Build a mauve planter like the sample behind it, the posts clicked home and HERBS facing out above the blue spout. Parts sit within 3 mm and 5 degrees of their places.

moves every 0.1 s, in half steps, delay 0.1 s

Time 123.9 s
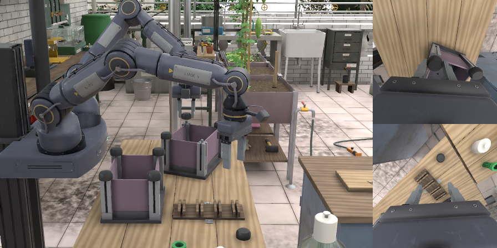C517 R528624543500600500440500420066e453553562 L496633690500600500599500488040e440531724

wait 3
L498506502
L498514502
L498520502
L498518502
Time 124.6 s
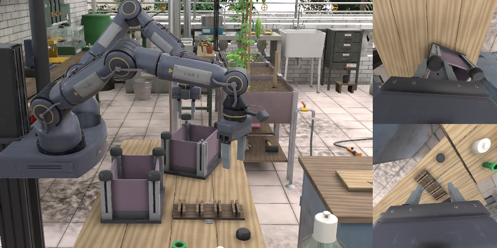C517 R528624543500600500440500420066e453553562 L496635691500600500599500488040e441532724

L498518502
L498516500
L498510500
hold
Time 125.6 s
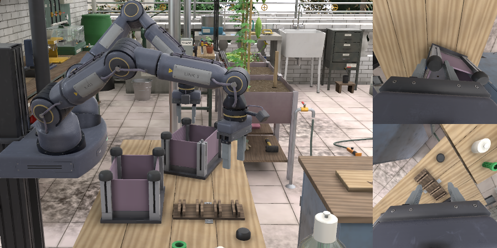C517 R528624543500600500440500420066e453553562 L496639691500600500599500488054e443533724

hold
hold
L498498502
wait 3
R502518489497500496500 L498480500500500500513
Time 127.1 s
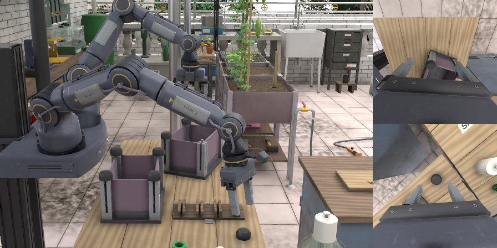C517 R535658529518598487440500420066e456566557 L502616707500600500599500488110e432528730

R501550496495500493500 L509482539
R500522500 L504492520
hold
hold
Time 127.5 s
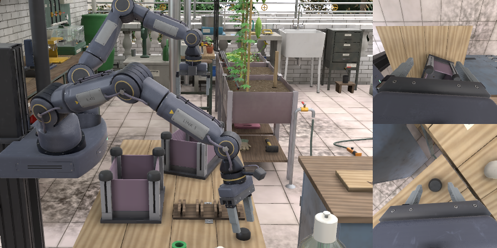C517 R535665528520597485440500420066e458569556 L504614712500600500599500488110e432528731

hold
hold
R498498500
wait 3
R498512500500500498493 L498498500
R498526500500500498488
R496534501
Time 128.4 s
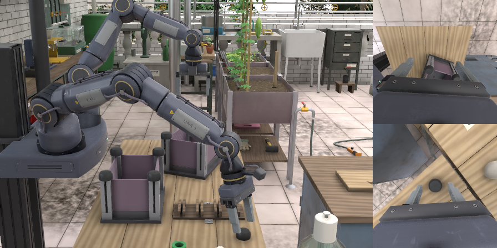C517 R535666528521597485440500420066e458570556 L503614712500600500599500488110e432528731

R498528500
R496516501
hold
R498498500
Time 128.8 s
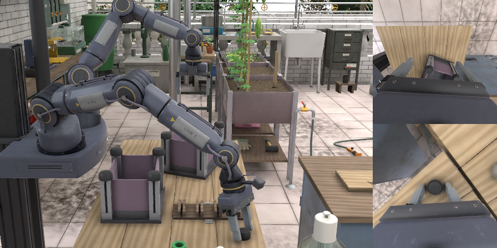C517 R535671528521597485440500420054e459572556 L504614712500600500599500488110e432528731

R498498500500500500460
R498498500500500500460
R498498500500500500460
hold
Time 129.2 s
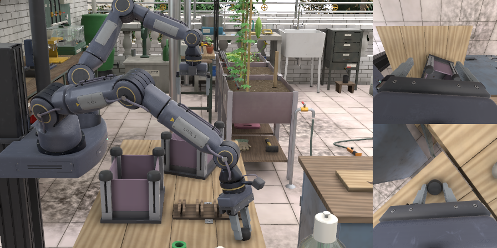C517 R535671528521597485440500420040e459573556 L504614712500600500599500488110e432528731

hold
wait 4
R496476509
R493452520
R487434547
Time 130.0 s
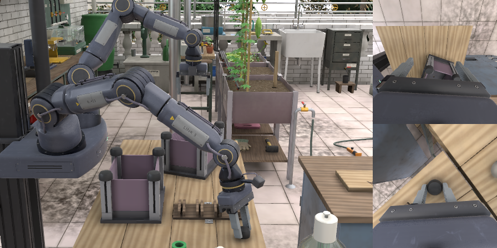C517 R535667530521597485440500420040e458568557 L504614712500600500599500488110e432528731

R480436575e485428529
R473438597e483422540
R472446601e484432546
R471448605e485436552
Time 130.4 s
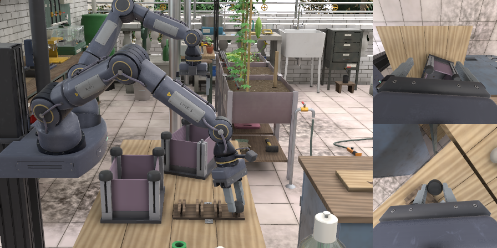C517 R530655547521596485440501420040e454553565 L504614712500600500599500488110e432528731

R471452605e483442552
R471454607
R472458609
R471458607
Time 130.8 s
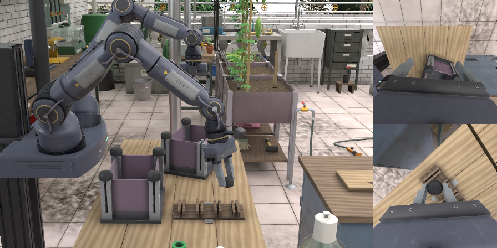C517 R525646569521596485440500420040e450541576 L504614712500600500599500488110e432528731

R470458609
R470460609
R470460609
R471464607
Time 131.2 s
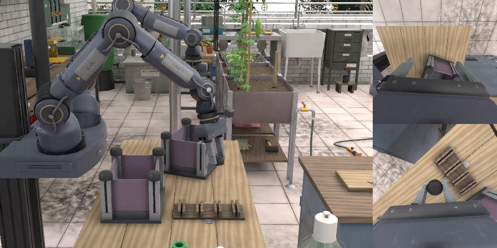C517 R520638592521596484440500420040e446533587 L504614712500600500599500488110e432528731

R470464609
R471468607
R469472608e490490545
R469478608
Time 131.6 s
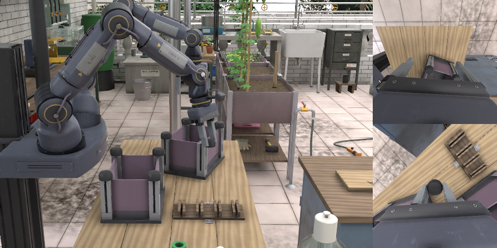C517 R514631614521597484440500420040e443529598 L504614712500600500599500488110e432528731

R474488599
R481502573
R488516543
R493514518
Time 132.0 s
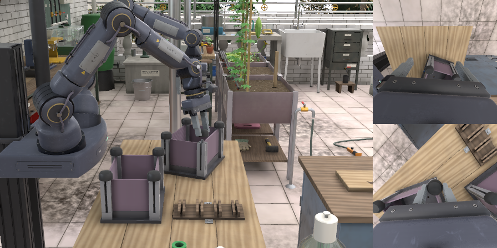C517 R510631630521597484440500420040e443529606 L504614713500600500599500488110e432528731

hold
hold
hold
hold
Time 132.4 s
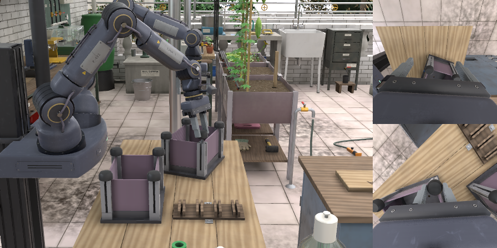C517 R510632631521597485440500420040e443530606 L504614712500600500599500488110e432528731

hold
R499498496
hold
R499500496
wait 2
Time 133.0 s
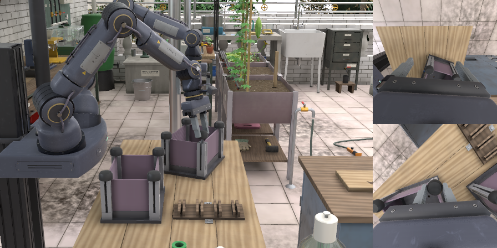C517 R510632631521597485440500420040e443530606 L504614712500600500599500488110e432528731

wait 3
R498504500
R499512504
R498518502
R498518500
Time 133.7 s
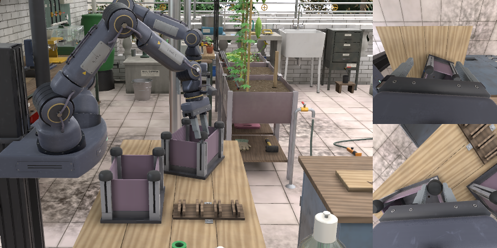C517 R510634631521597485440500420040e444531607 L504614712500600500599500488110e432528731

R498518498
R498516498
R498510498
hold
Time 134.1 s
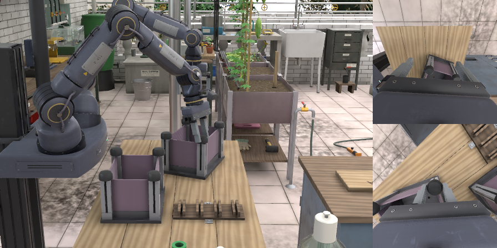C517 R510638631521597485440500420040e445532608 L504614712500600500599500488110e432528731

hold
R498502498500500500514
hold
hold
hold
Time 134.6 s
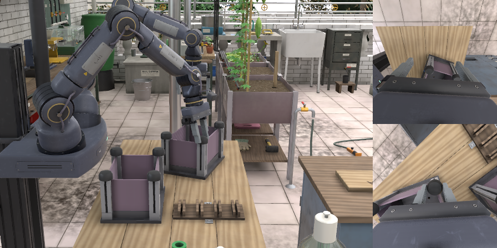C517 R510638631521597485440500420054e445532608 L504614712500600500599500488110e432528731

hold
hold
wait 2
R498478500503500504510
R496458499505500507527
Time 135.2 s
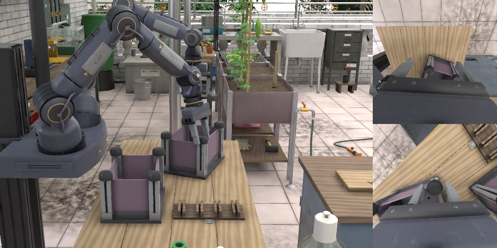C517 R510637631520597485440500420054e445532608 L504614712500600500599500488110e432528731

R486438488508500509500
R471428477508500511540
R456428459508500513540
R446438449508500513539
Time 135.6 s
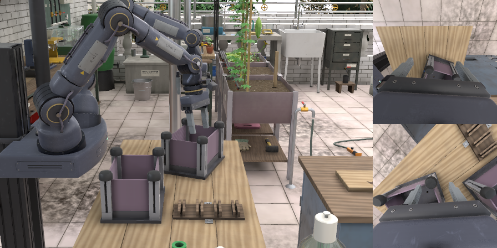C517 R505623627513599491440500420085e438526598 L504614712500600500599500488110e432528731

R438450440508500513500
R433454437508500513500
R436462441508500513500
R445468447508500511500
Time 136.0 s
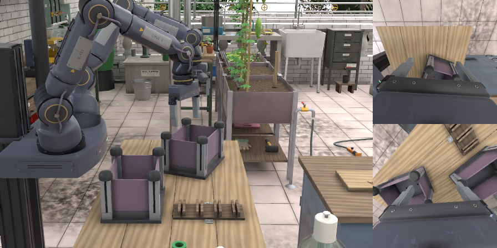C517 R492614615505600497440500420110e426520586 L503614712500600500599500488110e432528731

R458476459506500509500
R471482473503500506500
R485492486
R493496495
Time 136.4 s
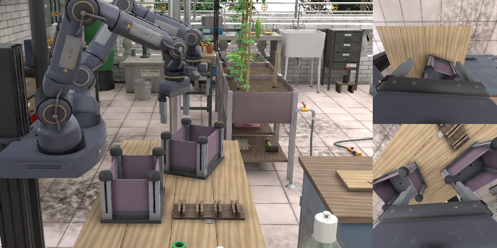C517 R486610609501600500440501420110e420518581 L504614712500600500599500488110e432528731

hold
hold
hold
hold
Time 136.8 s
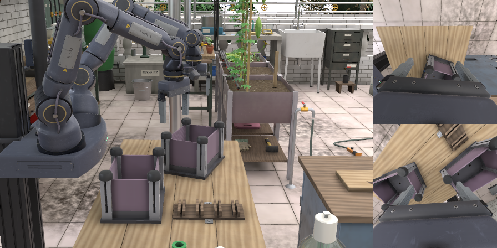C517 R486610609501600500440500420110e420518581 L504614712500600500599500488110e432528731

hold
hold
hold
hold
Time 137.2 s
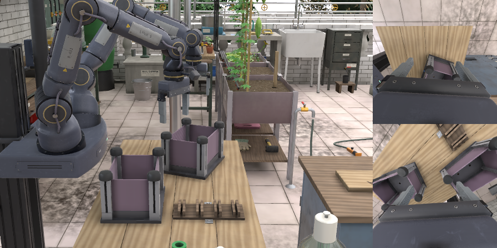C517 R486610609501600500440500420110e420518581 L504614712500600500599500488110e432528731

done
